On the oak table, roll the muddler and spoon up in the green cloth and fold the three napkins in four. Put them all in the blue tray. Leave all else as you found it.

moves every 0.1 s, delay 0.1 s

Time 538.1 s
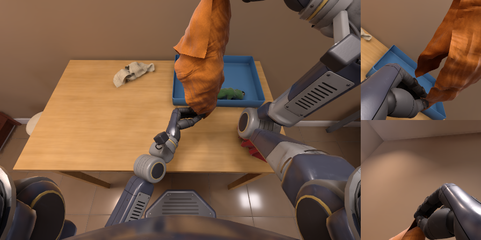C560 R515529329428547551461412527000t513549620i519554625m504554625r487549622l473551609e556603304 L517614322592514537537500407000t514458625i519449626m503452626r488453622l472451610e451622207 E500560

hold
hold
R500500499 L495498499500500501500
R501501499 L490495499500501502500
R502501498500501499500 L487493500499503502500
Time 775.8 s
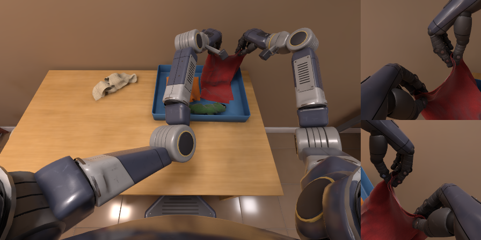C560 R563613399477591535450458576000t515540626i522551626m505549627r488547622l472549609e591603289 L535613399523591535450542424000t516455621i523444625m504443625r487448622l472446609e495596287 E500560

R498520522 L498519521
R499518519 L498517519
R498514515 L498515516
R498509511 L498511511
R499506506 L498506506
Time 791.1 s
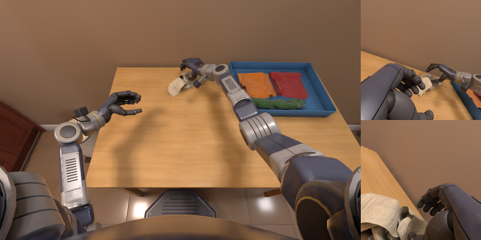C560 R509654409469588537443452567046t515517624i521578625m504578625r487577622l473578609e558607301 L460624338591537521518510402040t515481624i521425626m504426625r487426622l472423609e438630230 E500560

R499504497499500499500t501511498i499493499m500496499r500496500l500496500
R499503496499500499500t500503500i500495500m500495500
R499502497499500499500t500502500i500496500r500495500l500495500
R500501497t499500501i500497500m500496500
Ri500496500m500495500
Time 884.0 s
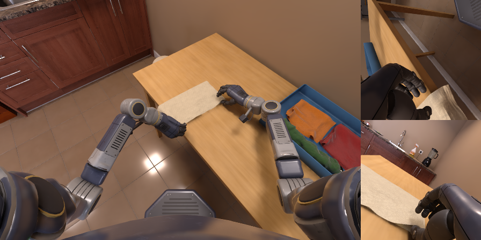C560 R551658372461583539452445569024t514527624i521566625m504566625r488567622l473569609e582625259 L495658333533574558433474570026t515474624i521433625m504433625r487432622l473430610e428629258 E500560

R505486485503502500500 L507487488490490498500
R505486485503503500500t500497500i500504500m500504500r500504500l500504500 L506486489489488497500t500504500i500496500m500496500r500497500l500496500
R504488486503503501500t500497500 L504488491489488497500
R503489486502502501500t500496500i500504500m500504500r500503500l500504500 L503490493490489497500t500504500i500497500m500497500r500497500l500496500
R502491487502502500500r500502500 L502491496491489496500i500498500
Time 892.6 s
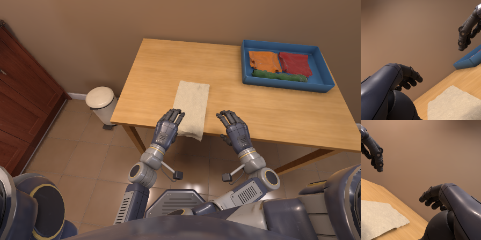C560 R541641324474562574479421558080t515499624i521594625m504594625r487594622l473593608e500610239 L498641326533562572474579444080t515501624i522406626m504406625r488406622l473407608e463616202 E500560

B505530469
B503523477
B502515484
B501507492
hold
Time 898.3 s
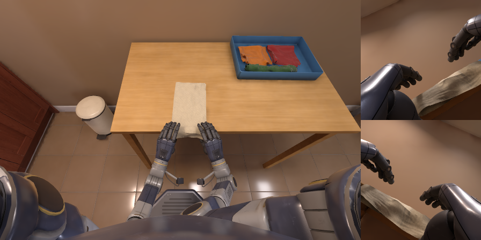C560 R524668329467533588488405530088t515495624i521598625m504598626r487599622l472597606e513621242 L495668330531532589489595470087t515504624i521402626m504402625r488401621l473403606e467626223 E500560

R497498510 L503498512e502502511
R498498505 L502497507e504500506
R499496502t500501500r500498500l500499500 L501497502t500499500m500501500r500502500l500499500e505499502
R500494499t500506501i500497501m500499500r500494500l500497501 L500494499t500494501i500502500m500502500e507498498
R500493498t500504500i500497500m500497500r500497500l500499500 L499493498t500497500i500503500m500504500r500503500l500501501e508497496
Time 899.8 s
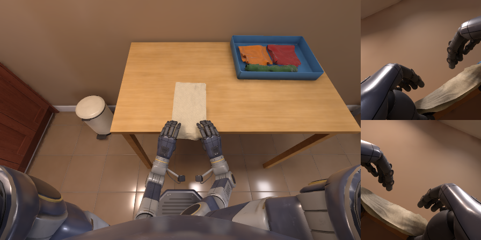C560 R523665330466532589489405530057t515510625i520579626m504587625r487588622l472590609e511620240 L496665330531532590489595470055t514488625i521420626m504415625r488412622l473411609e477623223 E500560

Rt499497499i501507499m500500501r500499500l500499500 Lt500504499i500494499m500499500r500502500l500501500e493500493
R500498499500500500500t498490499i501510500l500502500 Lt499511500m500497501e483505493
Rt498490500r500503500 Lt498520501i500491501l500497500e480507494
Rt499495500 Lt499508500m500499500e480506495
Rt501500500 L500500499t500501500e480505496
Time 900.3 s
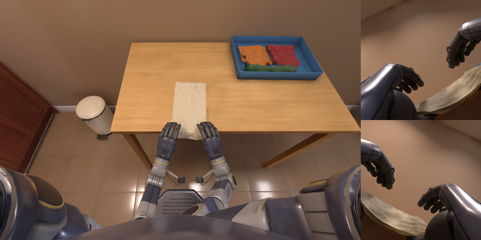C560 R523664330467532589489405530059t515509624i521583625m504584626r487584622l473586609e510619241 L496664330531531590489595470059t515490624i521417625m504416625r488416622l473413609e473624221 E500560

Rt501503500i500498500m500498499r500498500l500498500 Lt500497500i500501500m500502500r500502500l500501500e482504497
R500499498t501505500i500497500r500493500l500493500 L500499498499500500500t501494500i500502500m500501500r500505500l500506500
R500498496499500500500t500502500i500499500m500499500r500497500l500496500 L499499496t500498500i501500500r500501500l500504500
R500498495498500499500t500503500i500499500r500495500l500496500 L500498495498500501500t500495500i500505500m500504500r500503500l500503500e498498493
R501498495498500499500t500512499i500494500m500497500r500496500l500497500 L500497495t500493500i500504500m500503500r500504500l500503500e496498492
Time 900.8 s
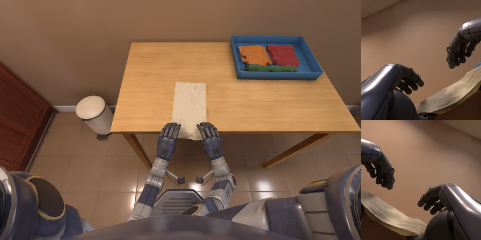C560 R523664329467532588489405530055t515511624i521581625m504582625r487580622l473581609e510619240 L496664329531532589489595469057t515489624i521417626m504417625r488419622l473418609e466625219 E500560

R500498496t500505500i500495500m500495500 L500498495498500501500t500499500i500501500m500501500r500501500l500500499e498498493
R500498496498500499500t500504500i500495500m500495500r500497500l500497500 L500498496t500496500i500505500m500505500r500505500l500504500
R501498496t500502500i500496500m500495500r500497500l500497500 L500498496499500500500t500496500i500505500r500505500l500504500
R501498496499500500500t500503500i500496500m500495500r500496500l500496500 L500498496499500500500t500496500m500505500l500506500
R500498497499500500500t500503500i500496500m500495500r500496500l500496500 L500498497499500501500t500496500i500506500m500505500r500505500l500505500
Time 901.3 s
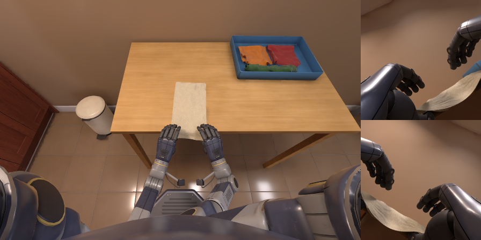C560 R523663327467536587487407534043t515518624i521575625m504577625r487575622l473577609e508617239 L496663327531536588488593466045t515483624i521423626m504423625r488424622l473422609e465624215 E500560

R500498497t500503500i500496500m500495500 L500498497499500501500t500496500m500505500
Ri500499500m500499500r500496500l500496500 L500499498499500500500
R500499499500500500500t500511498i500495499m500498499r500496500l500496500 Lt500496499i500503499r500505500l500505500
Rt500499500i500501500m499500500r500499500l500499500 Lt501490498i500507498m500503499r500506500l500506500
Rt500507499i500496500m500497500r500497500l500497500 Lt500501500i500501500m500501500r500501500l500501500
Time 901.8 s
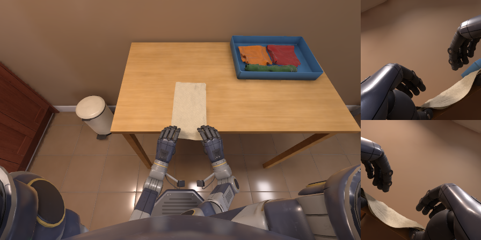C560 R523663326467537587487407535032t515524624i521570625m504572625r487569622l473571609e507616238 L496663326531538587488593464033t515478624i521430625m504429625r488430622l472428609e466623214 E500560

Rt500497501i500502501m500501501r500501500l500501500 Lt500497500i500502500m500501500r500503500l500503500
Rt500507499i500497500m500499500r500498500l500498500 Lt500493499i500504500m500503500r500503500l500503500
Rt500496501i500502500r500503500l500503500 Lt500502500i500497500m500499500r500497500l500497500
Lt499504501
hold
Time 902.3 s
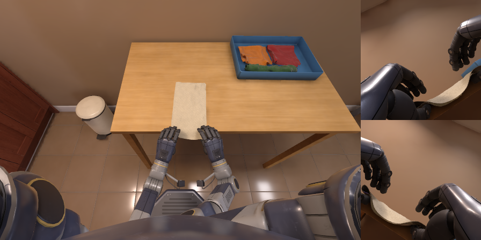C560 R523663326467537587487407535026t515528623i521568625m504571625r487568622l473570609e507616238 L496663326531538587488593465022t516470623i521435625m504432625r488434622l472433609e466623214 E500560

Ll500498500
Lt500501500
hold
Rt500502500r500496500l499496500 Lt500499500i500501500m500501500
Rt500507499i500498500m500499500r500495500l499495500 L500499501
Rt500501500i499500500m501500500r500497500l500497500 L500499503i500499500m501500500r500504500l500503500
R500500499t500507499i500497500m500498500r500497500l500498500 L500500504t501494499i500502500m500501500r500505500l500505500
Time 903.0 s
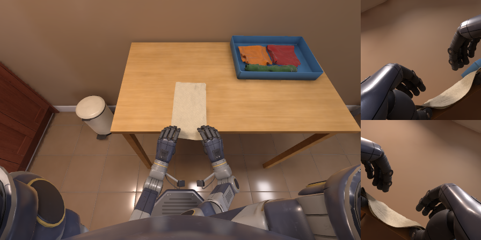C560 R523663326467537587487407535030t515525624i521570625m504570625r487568622l472569609e507616238 L496663326531538587488593465031t515476624i521430625m504430625r488429622l472428609e466623214 E500560

Rt500498500i500500501m500500501r500500499l501500500 L500500503t500499500i500499500m500500501r500503500l500503500
Rt500506499i500497500m500499500r500498500l500498500 L500500502t501492499i500504500m500502500r500502500l500503500
R501500498t500499501i500499500m500498500r501500500l500499500 Lt500499500i500504500m500504500r500500499l501500500
Rt500503500i500496499r500497500l500497500 L500500499t500494499i500503500m500502499r500502500l500502500
R500500498t501509498i500493499m500496499r500497500l500497500 L499500498t499501501m500502500l500502500
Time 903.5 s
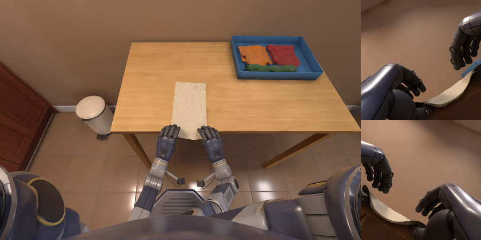C560 R523663326467537587487407535023t515530624i521568625m504569625r487565622l473567609e507616238 L496663328531538587488593465023t516470624i521433625m504432625r488434622l472432609e465623215 E500560

R500501498t500502500i500495500m500495500r500498500l500498500 L499501497t500499500i500501500m500501500r500504500l500504500
R500501498t500504499i500499500m500498500r500498500l500498500 L500501498t500493498i500505499m500503499
R501501499t499496502i500501501r500498500l500498500 L500501498t500497500i500504500m500505500r500503500l500503500
R500501499t499500500i500499500m500499500r500496500l500496500
R500500499t501510497i500493498m500496499 L500500499i500502501m500504501
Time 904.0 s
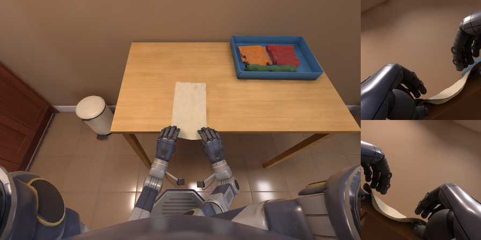C560 R523663325467537587487407535015t516534623i521563625m504564625r488562622l473564609e507617238 L496664327531538587488593465014t515465623i521437625m504436625r488438621l473436609e465623215 E500560

Rt500501500i500497500m500496500r500500499l500501500 Lt500496499i500502500m500501500r500503500l500503500
Rt501507498i500496499m500499499r500499500l500499500 Lt500500501i500501500m500501500r500501500l500500499
Rt499494502i500502501m500500501r500502500l500502500 Lt500495499i500503499m500502499r500505500l500505500
Rt500502500i500499500m500499500r500496501l500496500 Lt501489496i500506498m500504498
Rt501509497i500495498m500496499 Lt500501500i500501500m499500500r500498500l500499500
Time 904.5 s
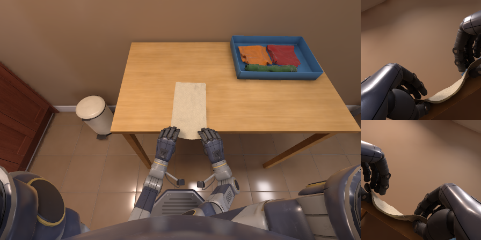C560 R523664325467537587487407535006t516538623i521558624m504561625r488560621l473562609e507617238 L496664327531538587488593465011t515465624i521439625m504440625r488441622l472439609e465623215 E500560

Rt500497501i500501500m500499500r500501500l500501500 Li500498501m500499501
Lt499508502r500496500l500496500
Rt499491503i500504502 Lt500504501
Rt499496501
Rt500499500
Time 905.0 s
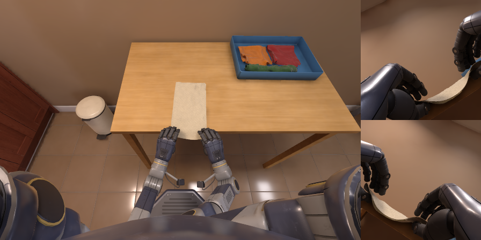C560 R523664325467537587487407535011t515534624i521560625m504560625r488560622l473562609e507617238 L496664327531538587488593465012t515466624i521440625m504440625r488439622l472437609e465623215 E500560

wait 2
Rt500505500i500494499m500496500r500496500l500495500 Lt500496500i500504500m500504500r500505500l500505500
Rr500495500 Lt500495500i500505500m500505500
Rt500505500i500494500m500495500r500495500l500495500 Lt500495500i500505500m500505500r500506500l500506500
Rt500505500i500496500m500495500r500495500l500494500 Lt500495500i500505500m500506500r500506500l501506500
Rt500504500i500495500m500495500r500495500l500495500 Lt500496500i500505500m500505500r500506500l501506500
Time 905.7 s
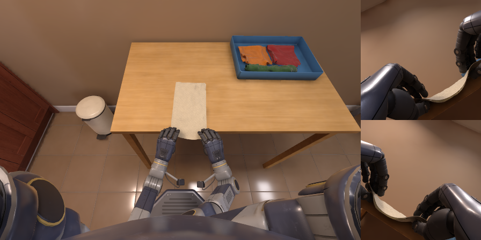C560 R523664325467537587487407535003t515538624i521555625m504556625r488556622l473558609e507617238 L496664327531538587488593465004t515463624i521444625m504444626r488444622l472442609e465623215 E500560

Rt500505500i500494499m500495500r500495500l500494500 Lt500496500i500506500m500506500r500506500l500506500
Rt500507500m500494500r500494500l500495500 Lt500494500i500507499m500506499r500506499l500505500
Rt500505499i500493498m500494499 Lm500504499
Rt500510497i499494498m500496498 Lt501484495i499509497m500505497
Rt502522492i498488496m501493496 Lt502472489i498515494m501509495
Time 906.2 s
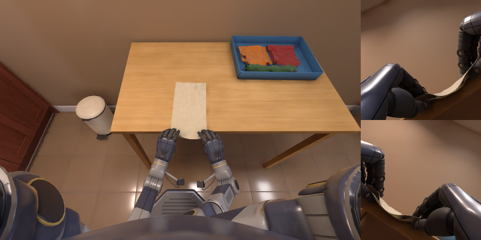C560 R523664325467537587487407535000t515538626i522553626m504552627r487548622l472550610e507617238 L496664327531538587488593465000t515463626i522448626m504449627r488453621l472450610e465623215 E500560

Rt503532486i498483493m501491495 Lt504465484i498519492m501512494
Rt503534484i498481492 Lt504465484
Rm501491495
hold
Rt504532485
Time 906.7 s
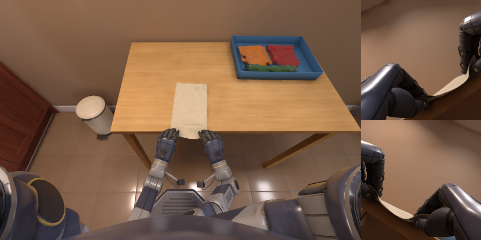C560 R523664325467537587487407535000t515541625i520553626m504551626r487547622l473549610e507617238 L496664327531538587488593465000t514463626i519448626m503449627r488453621l472451609e465623215 E500560

Li500519492
hold
R500499499
R500496499499499499500 L500496499499501500500
R500492498498498499500 L500492498498503501500
R500488498497497499500 L500487497497504501500
R500484498496496499500 L499483497496504501500
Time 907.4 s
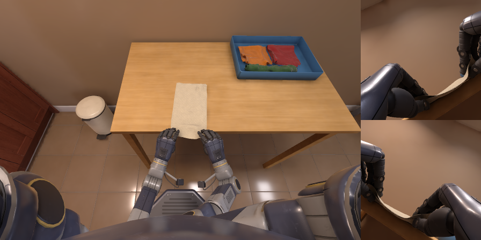C560 R523662325466539586485408536000t515541625i521552626m505551626r487547622l473549610e506616237 L496662327532539586486592463000t514463626i520449626m503449627r488453621l472451609e465623213 E500560

R500481498495495498500 L500481498496504502500e501493487
R500480498495495498500 L500479498496505502500e504492488
R501479498496496498500 L499478499495504502500e502493489
R501479500496496498500 L500477499495504503500e495495490
R502478503495497497500 L502477501495504503500e488498493
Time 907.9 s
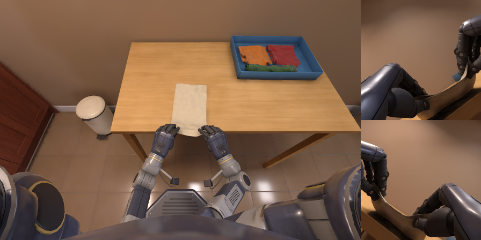C560 R523652324461548579479412543000t515541625i522552626m505551626r487547622l473549610e503612233 L496652326538548579480588457000t514463626i520449626m503449627r488453621l472451609e465619207 E500560

R504477505495497497500 L505476505495503502500e483502497
R508476510496497498500 L508475510496502502500e478507504
R511476514496498498500 L510474512496503503500e473510510
R510479513497498498500 L510478511496502502500e474510514
R509485510498499498500 L508484509497501501500e479510515
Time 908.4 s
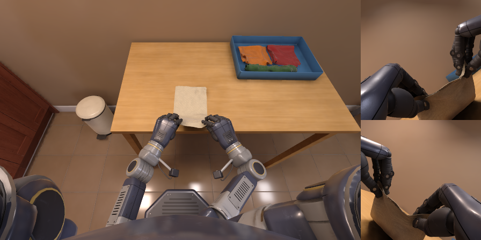C560 R526640329459557571472418549000t515541625i522552626m505551626r487547622l473549610e505613231 L499639330540557572472582450000t514463626i520449626m503449627r488453621l472451609e454621207 E500560

R508487509498499499500 L508487508498501501500e482509516
R507487509498499499500 L507488507498501502500e482508518
R507488509498499498500 L508486507498501501500e488507517
R507489508498500499500 L507486508498501500500e501506513
R507489508498500499500 L507488507498501501500e512504509
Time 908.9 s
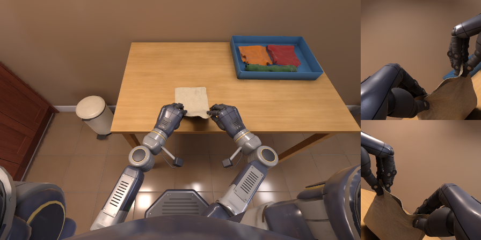C560 R531632334459561567468421552000t515541625i522552626m505551626r487547622l473549610e511619233 L503631335540561568469579447000t514463626i520449626m503449627r488453621l472451609e444626216 E500560

R507488508499499499500 L507489507498500501500e516503508
R507489508499499499500 L507489507498500501500e514503510
R508488509498500499500 L508487508498501502500e511505514
R511481513497499498500 L511480512497502502500e507508526
R513475518496499497500 L514474516495502502500e496511542
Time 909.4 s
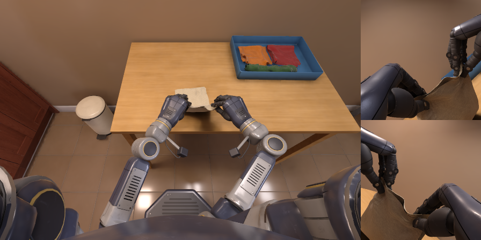C560 R535626339460565565466424555000t515541625i522553626m505551626r487547622l473549610e519624236 L507624339539565566467576445000t514462626i520448626m503449627r488453621l472451609e451628222 E500560

R514475519496500497500 L514475518495501503500
R513476517496500497500 L512477517495500503500e462504568
R513476517496499497500 L513476517495500502500e463495576
R513474519496499498500e586496519 L515472519496500502500
R514473520496500498500 L515472520496500502500
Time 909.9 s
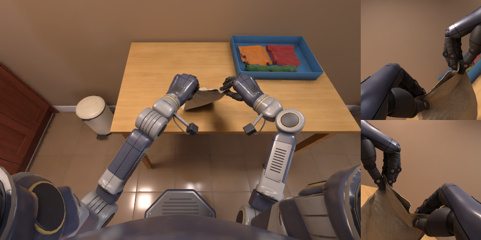C560 R542613349463573558460431561000t515541625i522553626m505552626r487547622l473549610e557632241 L514612349536573558461569439000t514462626i520448626m503449627r488453621l472451609e438631254 E500560

R514473520496500497500 L515472520496501502500
R514474518496500497500 L514473519496501502500
R512474516497500498500 L512474517496500502500
R510474514497500498500 L511475514497500502500
R509475512498500498500 L510475511497500502500
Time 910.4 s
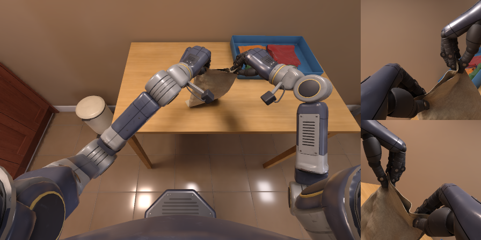C560 R550599360466579551456439566000t515541625i522553626m505552626r487547622l473549610e589622257 L522597360533579552458561433000t514462626i520448626m503449627r488453621l472451609e437618287 E500560

R508475510498501498500 L508475509497500502500
R508475508498501498500 L507474508498500501500
R507473507498500498500 L507473507498500501500
R506473507497500498500e519472520 L506472506498500502500e508472523
R506472506498500498500 L506472506498500502500
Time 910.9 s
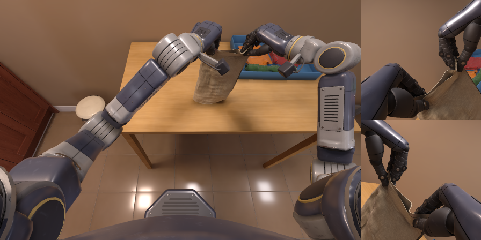C560 R555585366469583547454444569000t515541625i522553626m505552626r487547622l473549610e600609270 L528583366530583547456556430000t514462626i520448626m503449627r488453621l472451609e443605302 E500560

R505473506498500498500 L506473506498500501500
R505474505498500499500 L505474505498500501500
R504476504498500499500 L504475504498501501500
R503479503 L503478504
R503482503499500499500 L503483503499500501500
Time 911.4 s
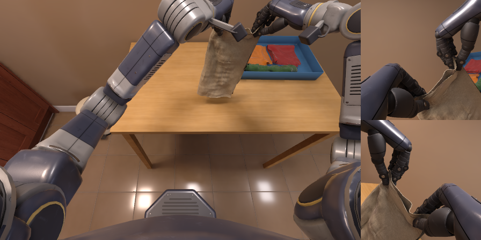C560 R558571370471586543453448571000t515542625i522553626m505552626r487547622l473549610e607595279 L531569369528586543454552428000t514462626i520448626m503449627r488453621l472451609e448591312 E500560

R502487502 L501487501
R500492500500500499500 L500491500
R500496499
R499498499 L499499499
hold
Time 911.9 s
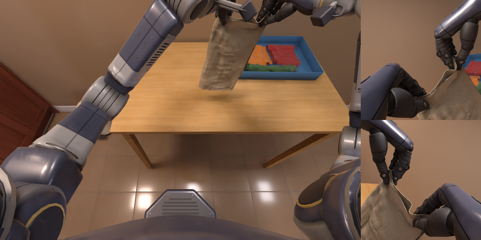C560 R560565371472586542452450572000t515542625i522553626m505552626r487547622l473549610e608589282 L532563371527586543453550427000t514462626i520448626m503449627r488453621l472451609e451586314 E500560

hold
hold
hold
L498499498
R498499498 L497498498
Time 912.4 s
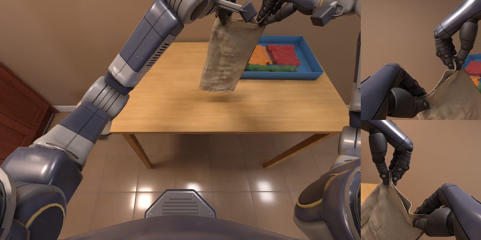C560 R560565371472586542452450572000t515542625i522553626m505552626r487547622l473549610e608590282 L533563371527586543454551427000t514462626i520448626m503449627r488453621l472451609e451586314 E500560

L497498498499500500500
hold
hold
hold
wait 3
B501498500
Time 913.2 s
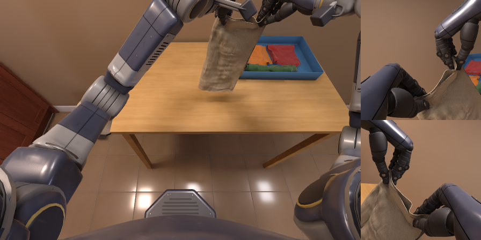C560 R560565371472586542452450572000t515542625i522553626m505552626r487547622l473549610e608590282 L532563370527587542453550427000t514462626i520448626m503449627r488453621l472451609e451585314 E500560

B504493500
L499500499 B508487500
R502500500499500500500 B512480500
R503501501 B516473500
B520466501
